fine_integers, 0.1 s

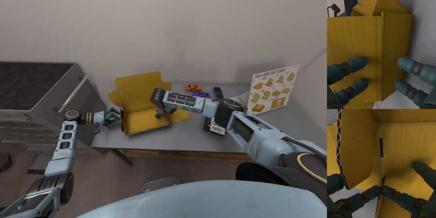R 523 -120 30, 20 -24 -95, -1 97 -24, 64, tips 19 -27 111, 19 54 127, -19 7 117, -19 -8 118. L 510 163 69, 6 -90 -44, -3 44 -90, 39, tips 19 28 112, 19 -27 112, -19 -27 112, -19 27 111. Base. Head -12 53. Camera 122 -14 623, 59 -13 -80, -21 -98 0
52259,-11955,3016,-548,29211,-3592,6434,1859,-2703,11130,1857,5350,12680,-1857,656,11666,-1857,-787,11777,51003,16321,6926,-827,26337,-16492,3916,1872,2809,11229,1857,-2727,11167,-1857,-2746,11180,-1857,2721,11148,0,0,0,-2138,9265

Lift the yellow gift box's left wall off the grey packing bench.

52292,-12360,1846,-490,28972,-4333,6237,1859,-2785,11125,1857,5105,12948,-1857,-80,11192,-1857,51,11214,50840,20969,5666,-848,26739,-15859,3863,1869,2811,11176,1857,-2714,11202,-1857,-2738,11137,-1857,2808,11129,-5,-3,3,-2140,9264
